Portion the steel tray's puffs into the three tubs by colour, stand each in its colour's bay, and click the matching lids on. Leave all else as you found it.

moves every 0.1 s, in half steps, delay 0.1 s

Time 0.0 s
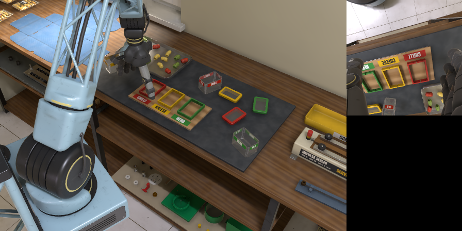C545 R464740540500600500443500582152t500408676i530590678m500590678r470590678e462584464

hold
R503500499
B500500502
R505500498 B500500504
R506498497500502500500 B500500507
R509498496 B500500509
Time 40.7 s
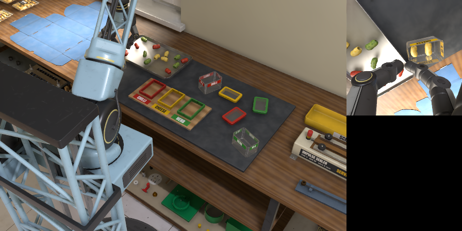C545 R442750613500600500403500474000t500487676i530623658m500510678r470625657e470608527

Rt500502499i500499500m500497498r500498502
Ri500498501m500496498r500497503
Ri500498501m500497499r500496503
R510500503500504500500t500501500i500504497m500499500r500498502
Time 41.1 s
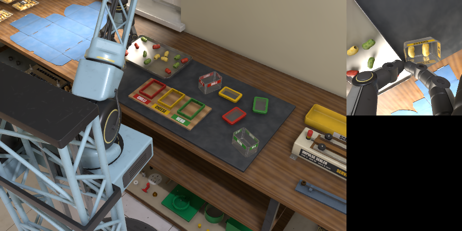C545 R442750613499600500404499474000t500488675i530618663m500509677r470623659e470608527

R527498510501512498500t500494500i500505496m500506500r500501499
R548498516501522498500t500487500i500509492m500513500r500503497
R565498523500526500500t500486500i500505496m500515500r500502498
R584498529500530500500i500504496r500504496
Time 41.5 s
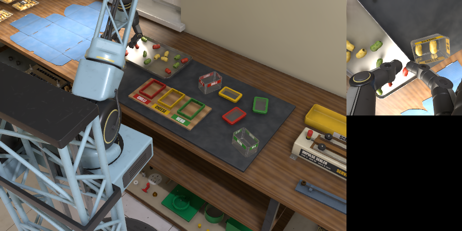C545 R449749615500600500401500484011t500482676i530622660m500516678r470621660e471609527

R599500535501532498500r500503497
R606500539501532498500t500497500r500505496
R610502540501532498500i500501499r500503497
R606506539499532497500r500505496
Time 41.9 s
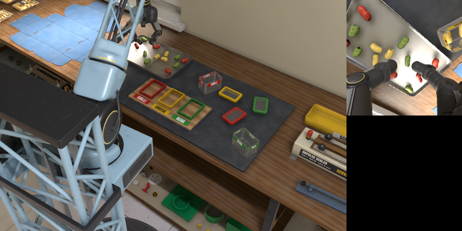C545 R469749623500600500400500507028t500474676i530625657m500525678r470621660e478613529

R597514536499532497500
R577528530501532498500
R555540520501528498500r500501499
R529542509501524498500
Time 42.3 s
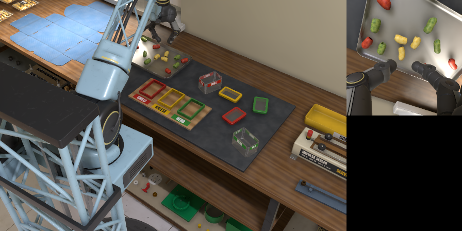C545 R488753630501600499405501530028t500473676i530625656m500525678r470625657e483622532

R512534504501518498500
R504520502501510498500
R500510500501504498500
hold
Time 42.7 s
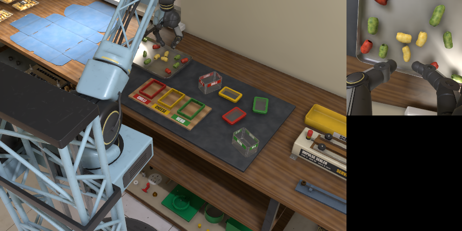C545 R490760631501600499409502541028t500473676i530625656m500525678r470625657e484627535

hold
hold
hold
R495514497500486500500
R489532494500474500500
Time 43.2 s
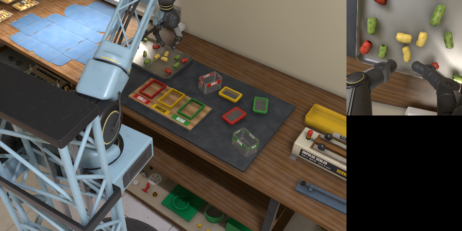C545 R490760631502600499409502541028t500473676i530625656m500525678r470625657e483627535

R489546494500474500500
R493546496500482500500
R496536498
R498524499
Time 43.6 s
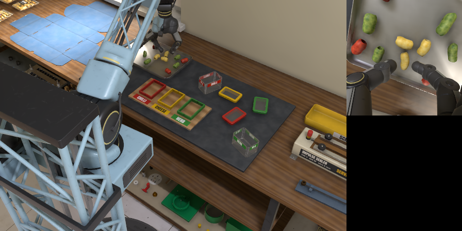C545 R489768630502600499403502525028t500473676i530625656m500525678r470625657e485631537

hold
R501504498
Rt500502500i500499501m500498500r500499501
Rt500505499i500494505m500494499r500495504
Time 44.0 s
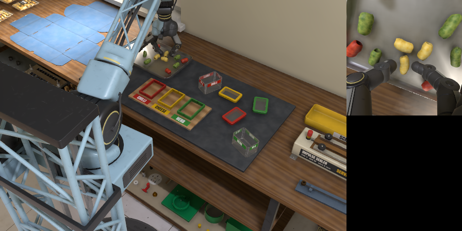C545 R488770630502600499403502525028t500473676i530625656m500524677r470625657e485633538

Ri500493506m500493499r500493506
Ri500493506m500495499r500493506
Ri500492506m500498500r500492506
R498498499i500492506r500492506
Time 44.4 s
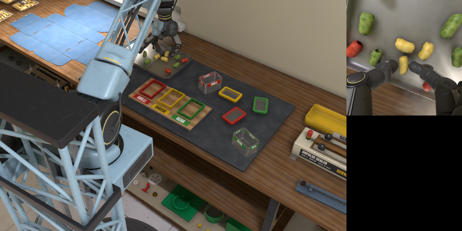C545 R489771630502600499403502525019t500476675i530619662m500518676r470619662e485633538

R498490499i500493505m500501500r500495503
R500472500t500501500m500501500r500497502
R500454500500498500500i500499500m500501501
R494436499500490500500t500499501i500514489m500502502r500513490
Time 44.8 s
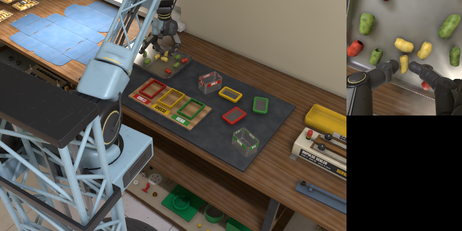C545 R488768630502600499403502525018t500478675i530611668m500519676r470612667e485631537

R483426493499484502500t500502501m500498501
R457424484501478503500m500497501
R426438472501474503500t500504500m500495500
R403464464499470502500t500504500m500495500
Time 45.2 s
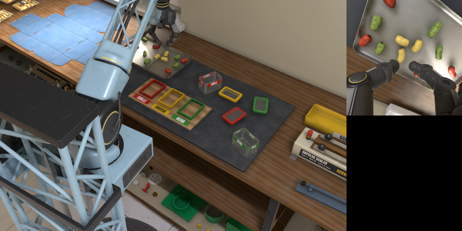C545 R484754628501600500401501514016t500479676i530624658m500518678r470623658e484622532

R401486465499470502500t500504500m500495500
R438500476t500504500m500495500
R478500490499494502500t500504500m500495500
Rt500504500m500495500
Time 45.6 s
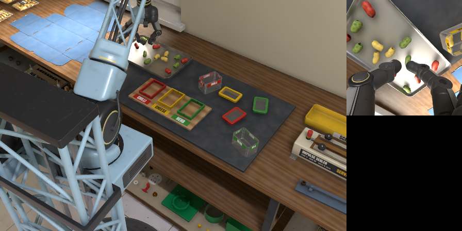C545 R466749622501600501400501496007t500483675i530625657m500513678r470624657e478613528

Rt500504500m500495500
Rt500504500
R506500501500502500500t500497501m500505500
R521500507500508500500t500493500m500509499
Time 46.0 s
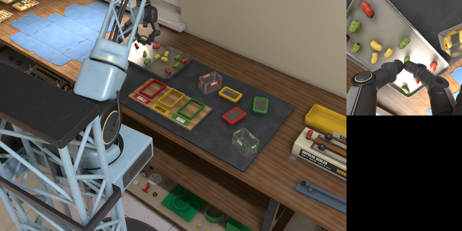C545 R466749622500600500400500495000t500487676i530625657m500508679r470624657e479613528

R538498514500512500500t500490500m500512499
R555500520498516499500t500488500m500513500
R566504524499518497500
R572514527501520498500
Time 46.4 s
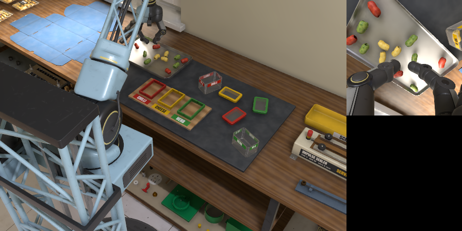C545 R473749624500600500400500503017t500479676i530625657m500519678r470624657e481616529

R566526524501520498500
R547540518501520498500t500499500
R524544510501518498500
R512534504501514498500
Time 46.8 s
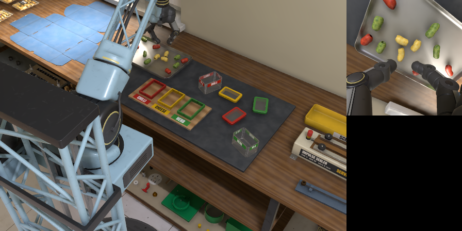C545 R486754629501600499402501517028t500473676i530625657m500524678r470624657e484623533

R504520500501508498500
R500508500
hold
hold
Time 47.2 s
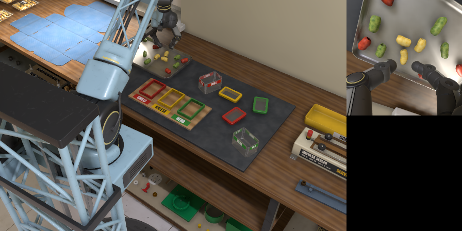C545 R488760630502600499403502524028t500473676i530625657m500525678r470624657e484626534

R502516501
R502534501
R502548501
R503546499
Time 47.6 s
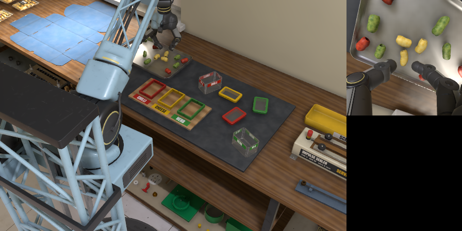C545 R488763630502600500403502524028t500473676i530625657m500525678r470624657e484628536

R501534498
R501522498
R500508500
R500504500500502500500
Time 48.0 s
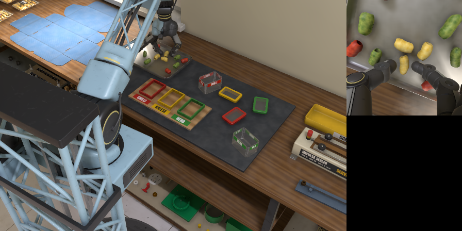C545 R488770630502600499403502524028t500473676i530625657m500524678r470624657e485633538

hold
hold
Rt500502500m500500501
R501504498t500505500m500496501
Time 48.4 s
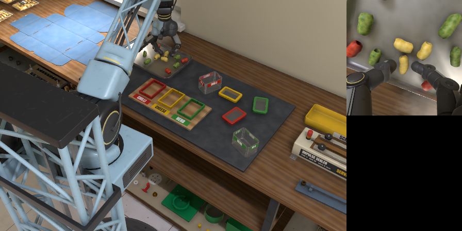C545 R488770630502600500403502525028t500473676i530625657m500524677r470624657e485633538

hold
Rt500505500
Rt500505500m500495500
Rt500505500m500495500
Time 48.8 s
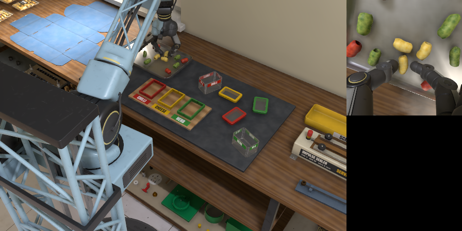C545 R488770630502600500403502525021t500477676i530625657m500521678r470624657e485633538

Rt500505500m500495500
Rt500505500m500495500
Rt500502499i500499501m500498499r500499501
Ri500496503m500498499r500497502
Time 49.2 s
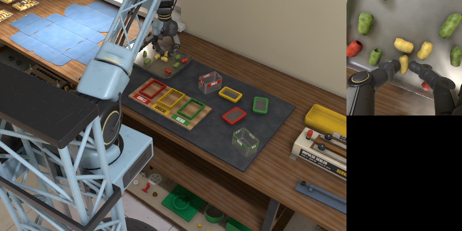C545 R488770630502600500403502525014t500481676i530625657m500518678r470624657e485633538

Ri500494505r500496503
R500500500i500494505r500496503
R500492500r500496503
R500474500i500497502r500496503
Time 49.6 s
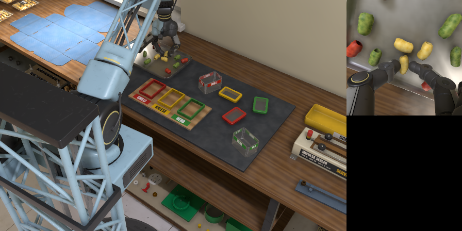C545 R488770630502600500403502525014t500481676i530620661m500518678r470620660e485633538

R498454499500498500500
R493436496500490500500i500499501m500497499
R484426492499482502500
R457426484499478502500
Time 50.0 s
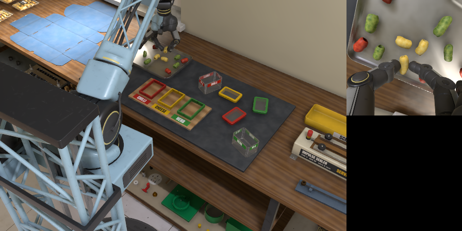C545 R488764630502600500403502524014t500481676i530616663m500518678r470617663e484627535

R427438475501474503500
R403464464499470502500
R396484461499470502500
R395498460499468502500
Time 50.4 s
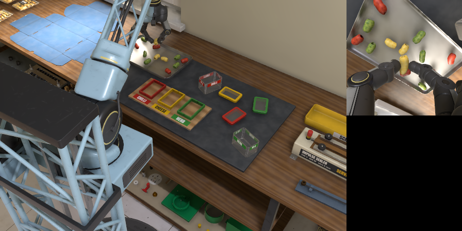C545 R474749625501600500400501504014t500481676i530617664m500518678r470617663e481616529

R392500461499468502500
R392500461499466502500
R394500461498466504500
R403506464498468504500
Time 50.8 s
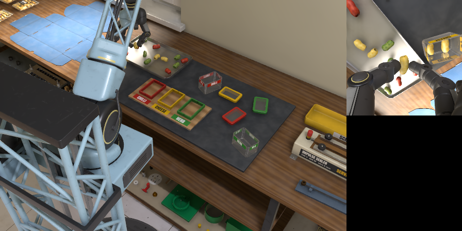C545 R452749616500600500402500480014t500481676i530617664m500518678r470617663e473609527

R416512467498470504500
R434524474499474502500
R457532484499476502500
R477530492499482502500
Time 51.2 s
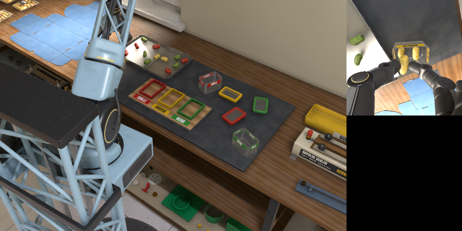C545 R434752609499600499409499459014t500481676i530617664m500518678r470617663e468608528

R493520496499488502500
R498510499
hold
hold
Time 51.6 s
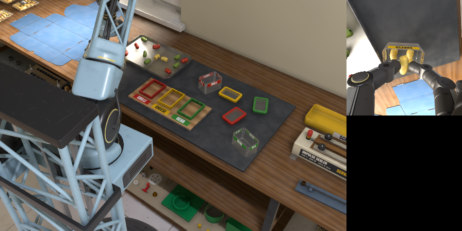C545 R431757608498600499413498450014t500481676i530617664m500518678r470617663e468611530

hold
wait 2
Rt500501500m500499500
Rt500499500m500499500
Rm500501500
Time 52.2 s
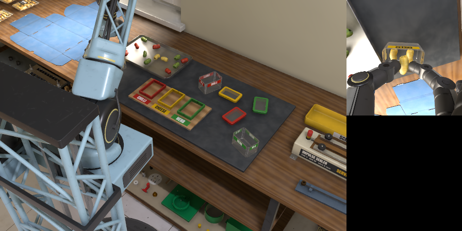C545 R431757608498600499413498450014t500481676i530617664m500518678r470617663e468611530

Rt500499500
Rt500499500m500502500
Rt500498500m500502500
Rt500495500i500501499m500504500r500501499
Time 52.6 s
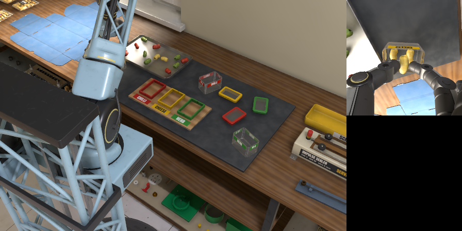C545 R431757608498600499413498450016t500480676i530617664m500519678r470617663e468611530

Rt500495500i500504496r500504497
Ri500506495r500506495
Ri500506495r500506495
R504492500t500497500i500505496m500502500
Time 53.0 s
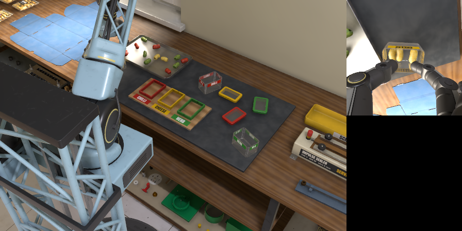C545 R431757608498600499413498450024t500475676i530621660m500523678r470621660e468611530

R511476501t500496500m500504500r500503498
R528466503500496500500t500496500
R550466508500490500500
R574476514500486500500
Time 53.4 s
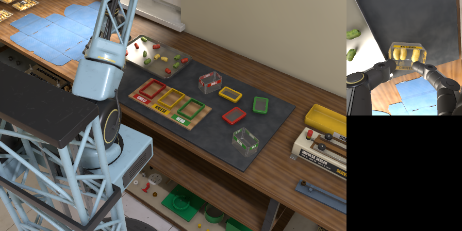C545 R435752609498600499414498449031t500472676i530624657m500526678r470625656e470609528

R593486520501484498500
R605496520501482498500
R607500521501480498500
R609500522503480499500
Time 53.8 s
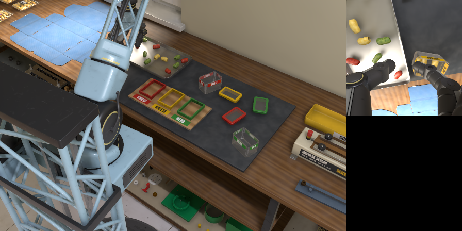C545 R454749613499600499421499438033t500471676i530624657m500527678r470625657e480610525

R607500521503480499500
R603506519501480498500
R596518519501480498500
R576530515503480499500
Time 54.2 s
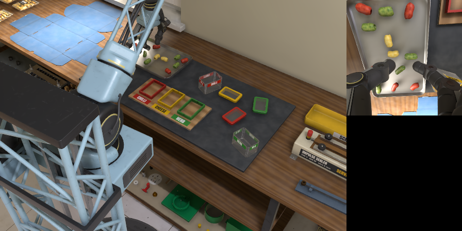C545 R476750617500600500432500427033t500471676i530624657m500527678r470625657e492615524

R553542508503482499500
R527540505502486496500
R510532503502490496500
R502520501501494498500
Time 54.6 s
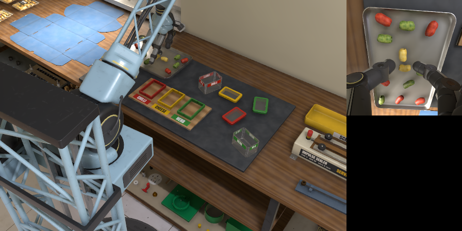C545 R486758619501600501441501419033t500471676i530624657m500527678r470625657e499623525

hold
hold
hold
hold
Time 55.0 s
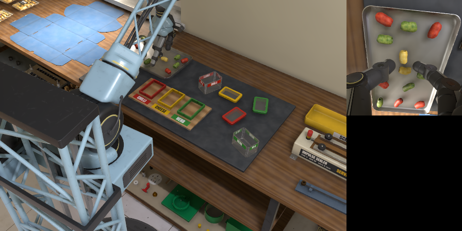C545 R486760619501600501442502418033t500471676i530624657m500527678r470625657e500624525

R498516499502498501500
R497534501502494501500
R498548499500494500500
R500548500
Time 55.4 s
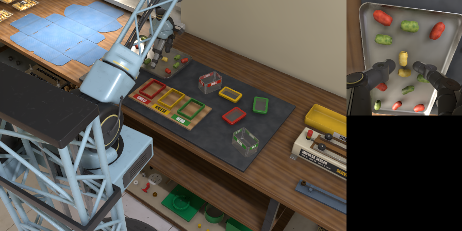C545 R486764620501600502444502417033t500471676i530624657m500527678r470625657e500626526

R500536500
R500520500
R500508500
hold
